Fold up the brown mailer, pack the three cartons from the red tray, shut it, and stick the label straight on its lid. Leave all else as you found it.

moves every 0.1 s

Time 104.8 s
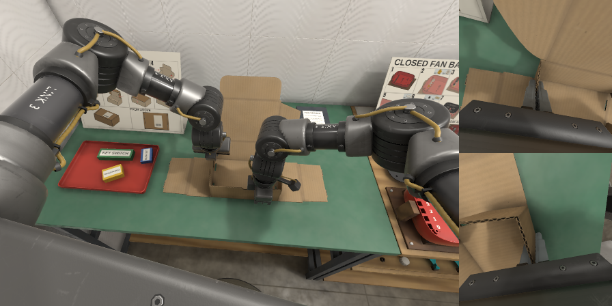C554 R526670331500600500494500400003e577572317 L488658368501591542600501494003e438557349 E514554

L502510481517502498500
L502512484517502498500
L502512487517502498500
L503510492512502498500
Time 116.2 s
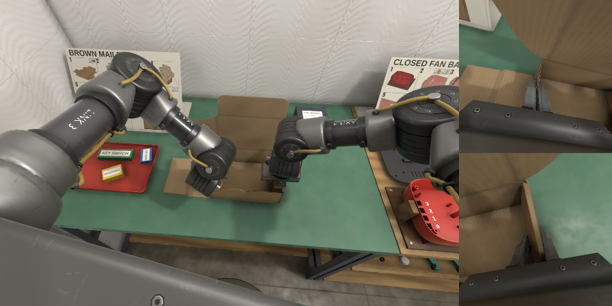C554 R541667348509595530599493492025e584566317 L488661362505571571600500492003e451571347 E514554

R505504500500499503490
R506502500501498505490
R504501501503498504492e514497497
R505499503504499501500e506496499
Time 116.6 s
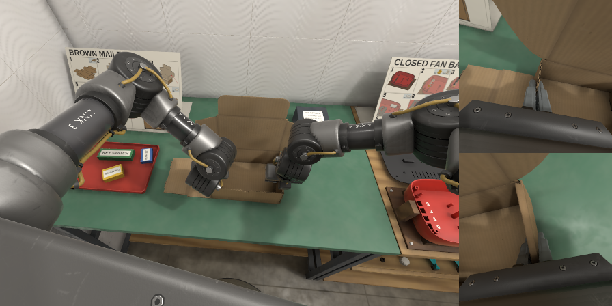C554 R542667347502595532600500494011e591566316 L488661362506571571600500492003e451571346 E514554

R503498505505500499497e501498500
R503498506505500499500
R503500507506500499500
R504504509508500499500
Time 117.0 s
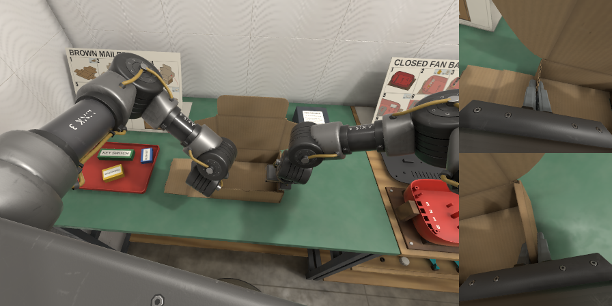C554 R543667348503593537600500494009e591566316 L488661362505570571600500493003e452571346 E514554

R504507509508500499500
R504509508
R504512507
R504514507
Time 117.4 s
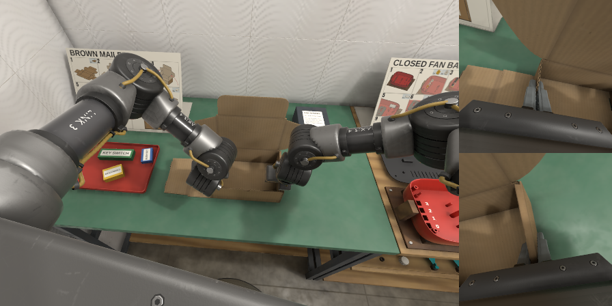C553 R543668350503592540600500494009e591567316 L488661363505570571600500493003e452571347 E514554

R504514507505500500500
R504514506
hold
hold
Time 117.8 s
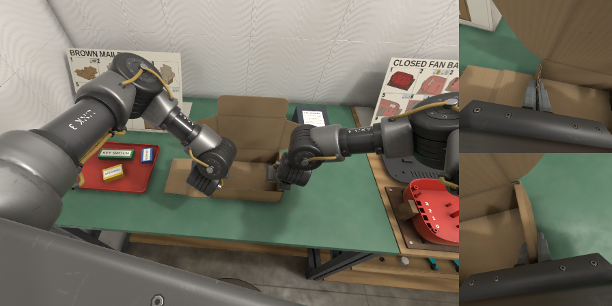C553 R543668350503592540600500494009e591567316 L488661363505570571600500493003e452571347 E514554

hold
hold
hold
hold
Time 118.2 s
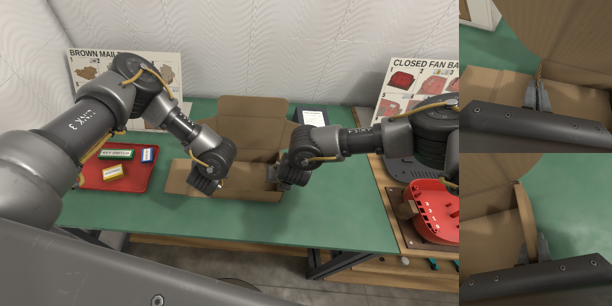C553 R543668350503592540600500494009e591567316 L488661363505570571600500493003e452571347 E514554

R504513506
hold
hold
hold
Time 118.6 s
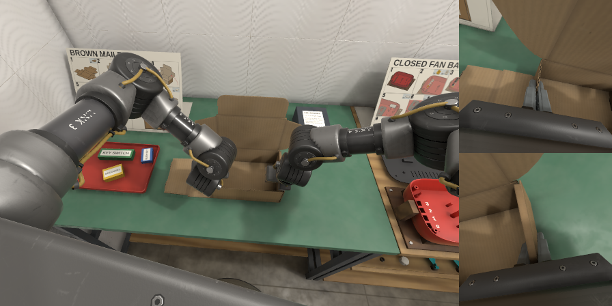C553 R543668350503592540600500494009e591567316 L488661363505570571600500493003e452571347 E514554

hold
R504509506 L500504500502500500510
R504505506504500499500 L500501497500500500517
R503502506503500499500 L501495495496500500500
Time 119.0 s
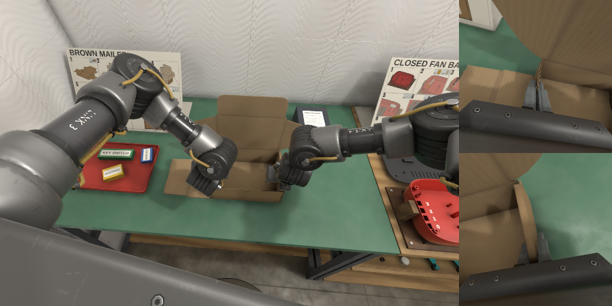C554 R543668349502592540600500494009e592567315 L488661361504571570600500494008e452571346 E514554

R503499505 L501488495493500501500e501477505
R502501503504500500500 L499478496489500501500e494459508
R502504502 L495472494485500501495e481455507
R502507502504501499500 L486473493483500501500e462460507
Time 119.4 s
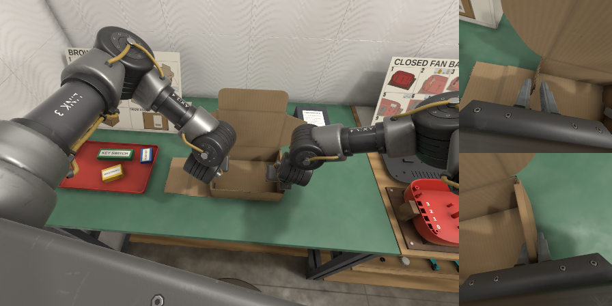C554 R543667350502591541600500494009e591566315 L487652359503581559600500494020e448557349 E514554

R502510502 L475481493483500501489
R502513502 L464489494484500501500
R502514502503500500500 L455497493484500501493
R502514502 L451502493484500501500
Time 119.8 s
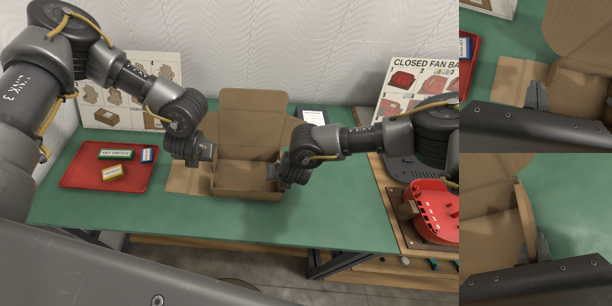C554 R543668350503592540600500494009e592567315 L474647355502592540600500494000e426549349 E514554

R502513501505500500496 L450505495485500501500
R501511501 L451509498485500501500e442498483
R501509501 L453513500485500501500e451499483
R501507502 L458516501486500501500e462502484
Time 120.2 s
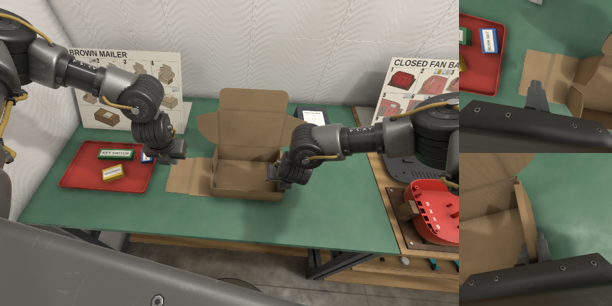C554 R544668350503592540600500494009e592567315 L454650353501598520600500494000e403548342 E514554

R501506502 L464518501487500501500e472507487
R501505502 L475519501489500501500
L484520501492500501500
L493521501494500501500
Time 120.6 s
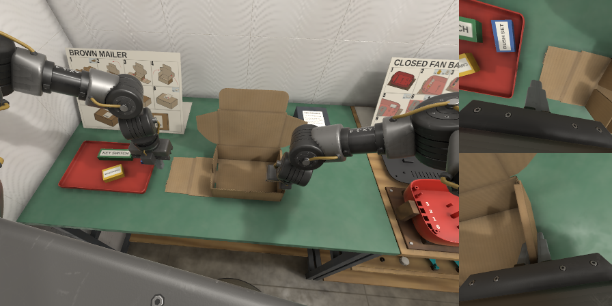C554 R543668350503591541600500494009e592567315 L443658353501600505600499494000e395552338 E514554

L497520501495500501500
L500513501
hold
hold
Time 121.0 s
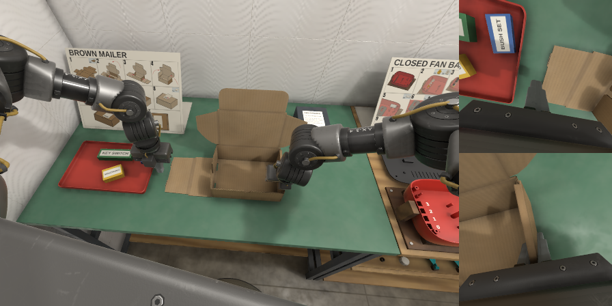C554 R543668350503591541600500494009e592567315 L442663353500600500600500494000e397555338 E514554

hold
R501504500502500500507
R501501499501500500510 L500501501
R501499498501500500503
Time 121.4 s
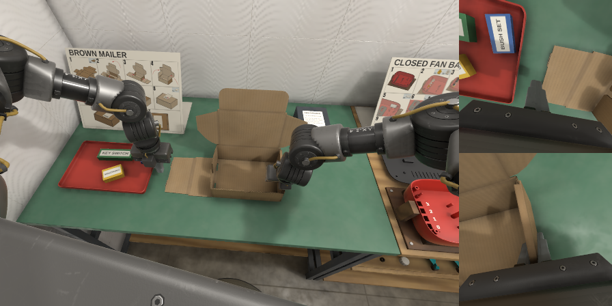C554 R543668349503592540600500494009e592567315 L442663353500600500600500494000e396555338 E514554

R500496497500500500500
hold
hold
hold
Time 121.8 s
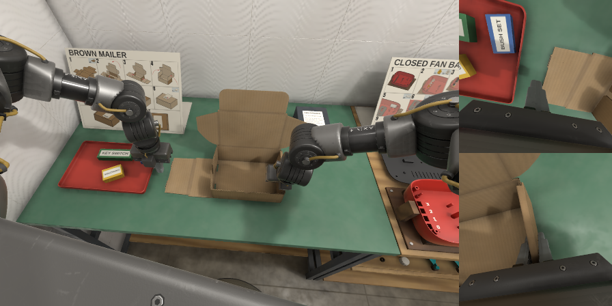C554 R543667349503592540600500494012e592566315 L442663353500600500600500494000e396555338 E514554

R501500501500500500497
hold
R501500500500500500497
hold
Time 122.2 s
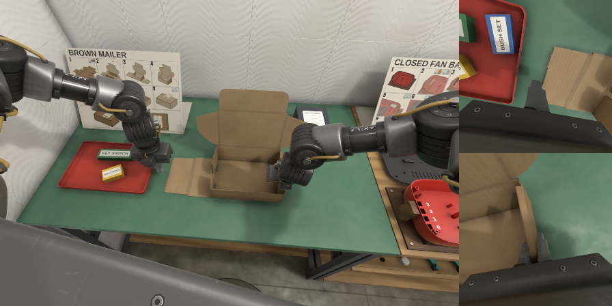C554 R543667349503592540600500494009e592566315 L442663353500600500600500494000e396555338 E514554

R500501500501500500500
R500505502502500500500
R501510504504500499500
R501513504
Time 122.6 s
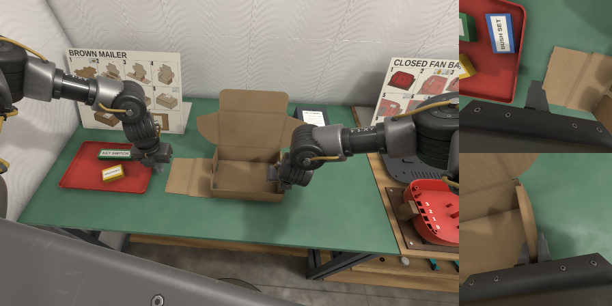C554 R543667350503591541600500494009e592567315 L442663353500600500600500494000e396555339 E514554

R501516504
R501520503502500500500
R501522503
hold
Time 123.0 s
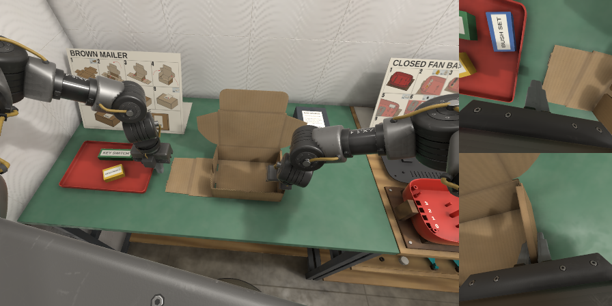C553 R544667351503590543600500494009e592568316 L442663353500600501600500494000e397556340 E514554

R501522503501500500507
hold
hold
hold
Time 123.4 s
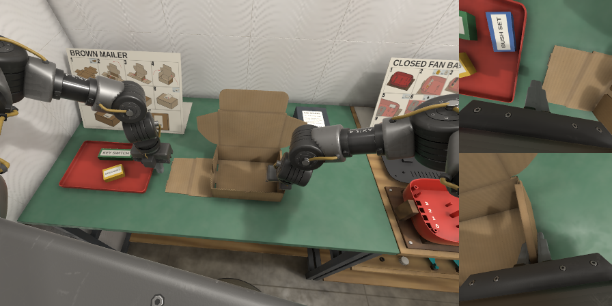C553 R544668350503592540600500494009e592568316 L442663353500600501600500494000e397556339 E514554

hold
hold
R501502503500500500500
hold
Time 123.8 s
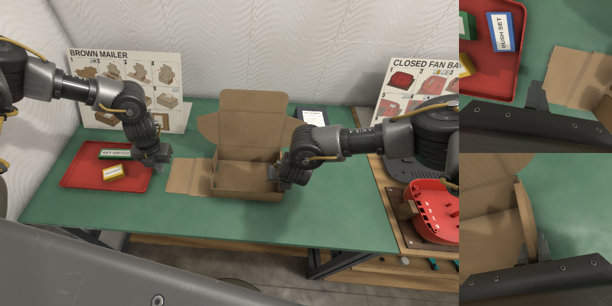C554 R544668350503592539600500494009e592568316 L442663353500600500600500494000e397555339 E514554

hold
hold
hold
hold
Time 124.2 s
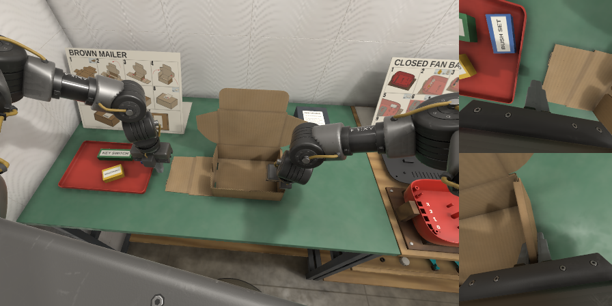C554 R543668350503592539600500494009e592567315 L442663353500600500600500494000e396555338 E514554

hold
R500501501500500500500
hold
hold
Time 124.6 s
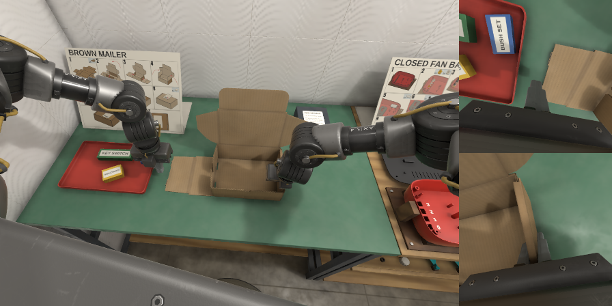C554 R543668350502592539600500494009e592567314 L442663353500600500600500494000e396555338 E514554

hold
hold
R500501500500500500510
R500501500500500500504
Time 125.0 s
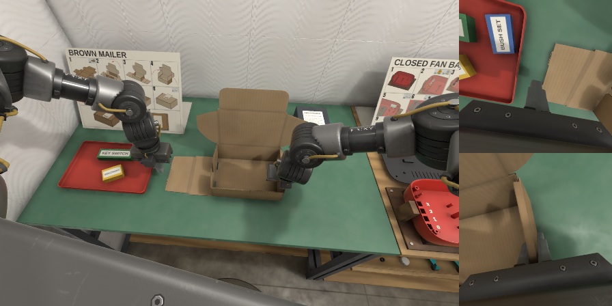C554 R543668350502592538600500494009e592567315 L442663353500600500600500494000e396555338 E514554

hold
hold
hold
hold
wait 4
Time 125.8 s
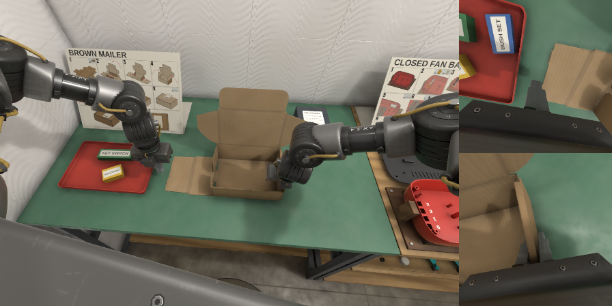C554 R543668350502592538600500494013e592567315 L442663353500600500600500494000e396555338 E514554

R501508504504500500500
R502513508507501499500
R503514512507501499500
R503514516506501499503
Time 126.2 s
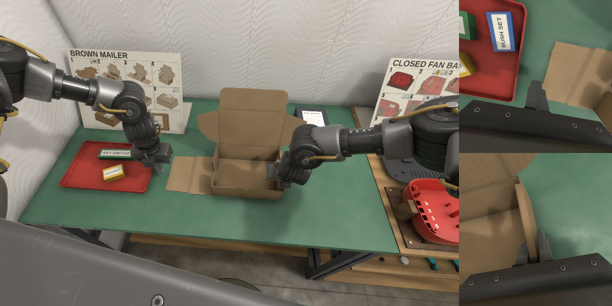C553 R544668353502591542600500494013e592568317 L442663354500600501600500494000e397556340 E514554

R503514517
R503515514505501499495
R503514510
hold
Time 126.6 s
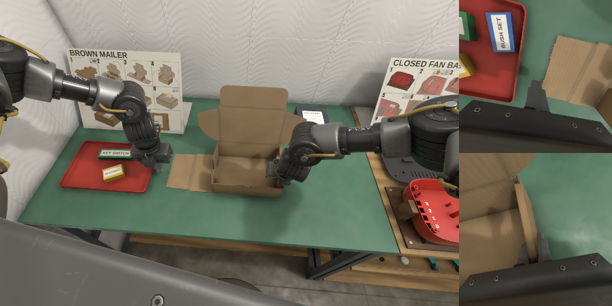C553 R544668354503591541600500493009e592568316 L442663353500600501600500494000e397556339 E514554

R502514509505500500497
hold
hold
hold
R502518510507500499500
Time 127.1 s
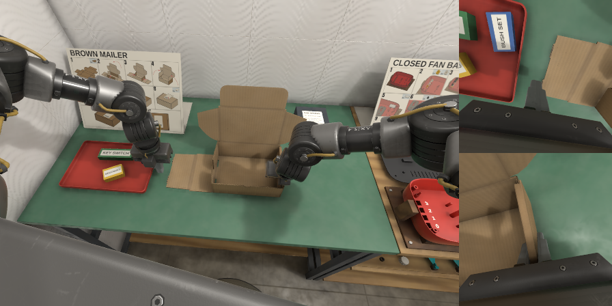C553 R544668355503591541600500493009e591568316 L442663353500600501600500494000e397556340 E514554

R503522511509500499500
R503524511
R503527511509500500500
R503529511
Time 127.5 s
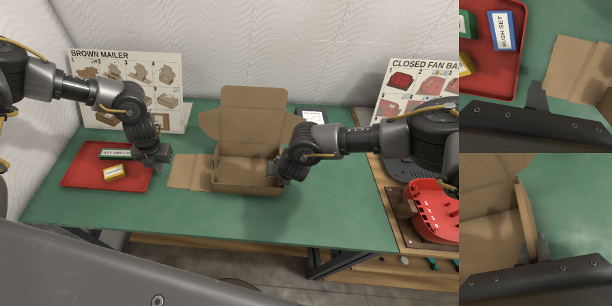C553 R544668356503591542600500493009e592569317 L442663354500600501600500494000e397556341 E514554

R502504505499500500500
hold
hold
hold
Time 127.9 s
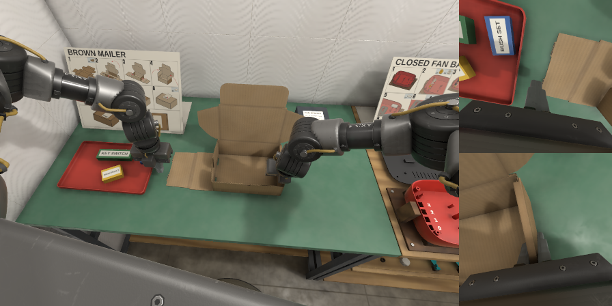C554 R544668354503592538600499493009e591567314 L442663352500600500600500494000e396555337 E514554

R500503499
R500503500
R501502501
R501502502 L501502502
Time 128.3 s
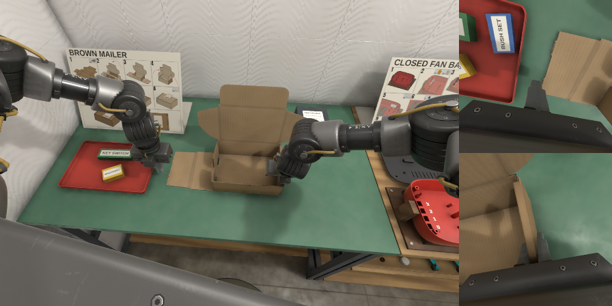C554 R544668354503592539600500493009e591568315 L442663353500600500600500494000e396555338 E514554

R501501501
R501499501 L500500499
L500501503
R500501501 L500503516
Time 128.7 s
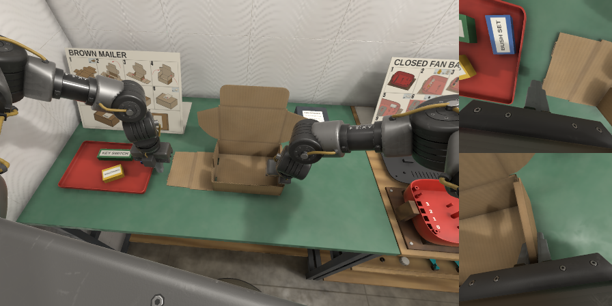C554 R544668354503591540600500493009e591568315 L442663354500600500600500494000e396555338 E514554

R500502501 L501507523
R500503501 L502515517
R500504501 L503521506
L503519501
